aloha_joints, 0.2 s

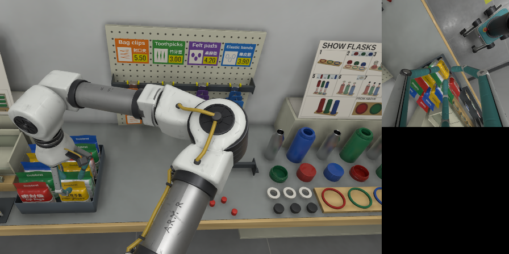R joints 119 42 -111 106 -78 79 129, 496 -120 225, 11 -1 -99, -36 93 -5, 36, tips 0 -25 200, 21 12 199, -22 13 199. Torso joints 348. Base. Camera 0 -285 925, 66 -21 -72, -22 -97 9
[2.072, 0.728, -1.944, 1.856, -1.366, 1.383, 2.258, 0.21, 0.000, -0.025, 0.200, 0.021, 0.012, 0.199, -0.022, 0.013, 0.199, 0.348, 0.000, 0.000, 0.000]

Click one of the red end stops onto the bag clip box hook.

[2.044, 0.847, -1.973, 1.857, -1.410, 1.375, 2.150, 0.21, 0.000, -0.024, 0.200, 0.021, 0.012, 0.199, -0.021, 0.013, 0.200, 0.348, 0.000, 0.000, 0.000]
